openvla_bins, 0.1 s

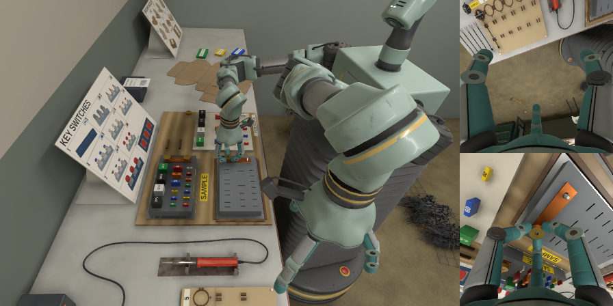R -7 13 975, -4 71 70, 13 70 -71, 20, tips 0 -18 146, 16 9 146, -14 11 146. L 133 150 428, -3 71 70, -21 -69 69, 142, tips 0 82 147, 71 -41 147, -71 -41 147. Base. Camera 754, 4 -72 -70

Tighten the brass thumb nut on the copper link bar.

128 128 128 129 114 114 35 128 125 129 131 130 129 125 130 129 128 128 128 128 128 128 255 128 128 128 128 128 128 128 128 128 128 128 128
